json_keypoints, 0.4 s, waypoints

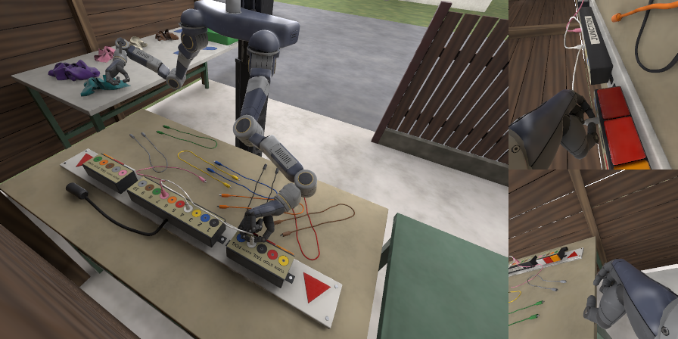R 397 -428 923, 7 81 -58, 100 -9 0, 11, tips 17 29 106, 18 66 108, 6 44 75, -10 40 66, -22 39 60. L 587 608 861, 76 36 -54, -51 85 -14, 0, tips 14 -37 105, 18 -58 110, 6 -45 62, -10 -43 56, -22 -42 51. Base. Camera 861 804 1482, -57 -43 -70, -65 76 6
{"right": {"points": [388.1, -525.5, 992.4, 381.3, -426.5, 923.1, 412.3, -429.3, 923.1], "thumb": [17.0, 28.6, 106.2], "index": [17.5, 65.6, 108.1], "middle": [6.4, 43.9, 74.5], "ring": [-9.8, 39.9, 65.8], "little": [-21.5, 38.8, 59.5]}, "left": {"points": [495.6, 564.7, 925.3, 581.8, 617.0, 859.4, 591.9, 599.9, 862.2], "thumb": [13.9, -37.4, 105.4], "index": [18.0, -58.5, 110.0], "middle": [6.5, -45.2, 62.3], "ring": [-10.0, -42.6, 55.7], "little": [-22.3, -42.0, 50.6]}, "base": [0.0, 0.0, 0.000]}

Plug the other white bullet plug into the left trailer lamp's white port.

{"right": {"points": [388.3, -525.6, 992.2, 381.7, -426.6, 923.0, 412.3, -429.3, 923.0], "thumb": [16.9, 28.3, 106.6], "index": [17.5, 65.5, 108.2], "middle": [6.3, 43.7, 75.0], "ring": [-9.9, 39.9, 65.6], "little": [-21.3, 38.8, 59.5]}, "left": {"points": [494.3, 563.8, 916.9, 580.4, 615.7, 850.6, 590.5, 598.7, 853.3], "thumb": [21.3, -62.8, 85.9], "index": [25.7, -29.0, 84.7], "middle": [6.5, -44.8, 62.7], "ring": [-10.0, -42.8, 55.6], "little": [-21.3, -41.7, 51.4]}, "base": [0.0, 0.2, 0.000]}
